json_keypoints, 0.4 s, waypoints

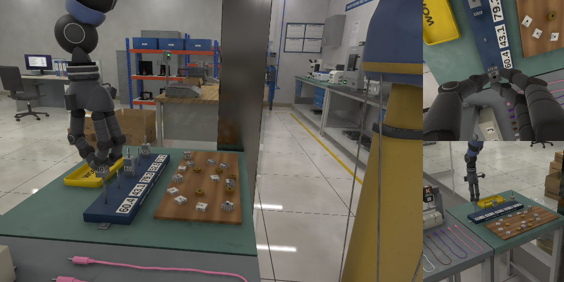R 50 -1021 144, 1 6 -100, 50 87 5, 8, tips 0 -19 175, 15 19 178, -15 4 176. Base. Camera 629 -837 373, -94 12 -31, 12 99 3
{"arm": {"points": [48.5, -1027.8, 263.8, 42.8, -1033.2, 143.3, 56.7, -1009.1, 144.8], "thumb": [0.0, -18.8, 175.3], "index": [15.2, 19.4, 178.1], "middle": [-15.2, 3.7, 176.5]}, "base": [0.0, 0.0, 0.000]}

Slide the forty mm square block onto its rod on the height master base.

{"arm": {"points": [48.5, -1028.1, 258.2, 44.7, -1030.1, 137.8, 54.7, -1012.8, 138.9], "thumb": [0.0, -7.4, 170.8], "index": [15.2, 4.5, 172.2], "middle": [-15.2, 0.4, 175.2]}, "base": [0.0, 0.1, 0.000]}
